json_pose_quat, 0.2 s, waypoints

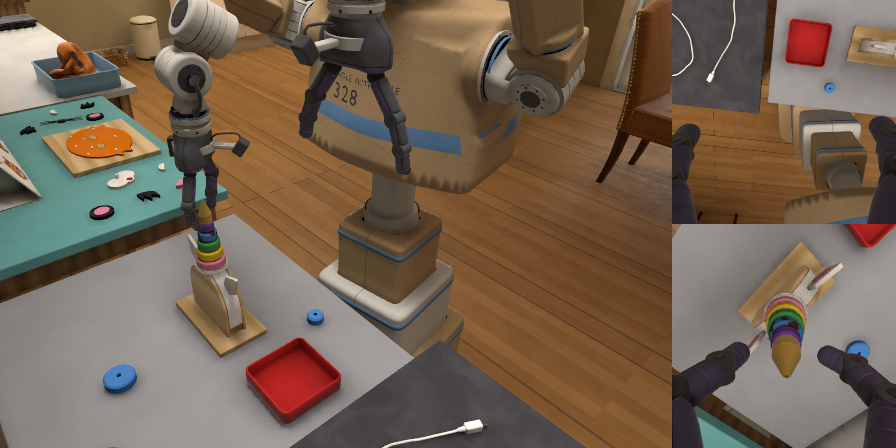R 439 -93 245, 0 -1 -100, 84 54 0, 52, tips 0 -35 146, 0 34 146. L 412 198 448, 0 0 -100, 0 -100 0, 126, tips 0 75 146, 0 -74 147. Base. Camera 858 548 704, -64 -54 -55, -65 76 1
{"right": {"position": [0.439, -0.093, 0.245], "rotation": [0.001, 0.479, 0.878, -0.002], "gripper": 0.052, "thumb": [0.000, -0.035, 0.146], "index": [0.000, 0.034, 0.146]}, "left": {"position": [0.412, 0.198, 0.448], "rotation": [0.000, 1.000, 0.000, -0.001], "gripper": 0.126, "thumb": [0.000, 0.075, 0.146], "index": [0.000, -0.074, 0.147]}, "base": [0.000, 0.000, 0.000]}

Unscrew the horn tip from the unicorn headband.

{"right": {"position": [0.438, -0.093, 0.244], "rotation": [-0.001, 0.488, 0.873, -0.002]}, "left": {"position": [0.412, 0.198, 0.447]}}
